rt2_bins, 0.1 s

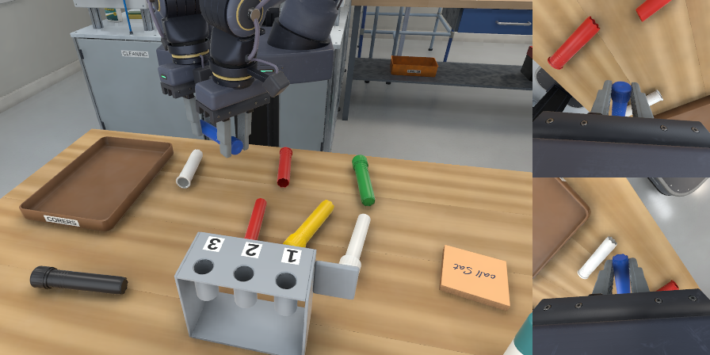R 474 -33 74, 7 7 -100, -71 71 0, 21. L 541 34 73, -7 -7 -100, 71 -70 0, 26. Camera 1077 134 389, -81 -7 -58, -7 100 -2

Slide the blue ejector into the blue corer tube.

0 128 128 128 128 128 128 255 128 128 128 128 128 128 153
